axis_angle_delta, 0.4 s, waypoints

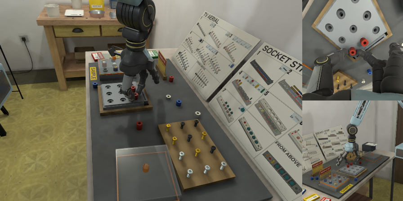R 509 327 75, 2 4 -100, 64 77 5, 25, tips 0 -25 176, 30 110 168, 0 23 178, -30 109 169. Camera 434 -233 483, 19 77 -61, 98 -18 7

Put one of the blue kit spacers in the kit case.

position: 0.0 0.0 0.6; rotation: -0.61 -0.78 0.16 0.5; gripper: 2.9; thumb: 0.0 -0.2 0.0; index: 0.0 1.3 -1.0; middle: 0.0 0.2 0.0; ring: 0.0 1.6 -1.1
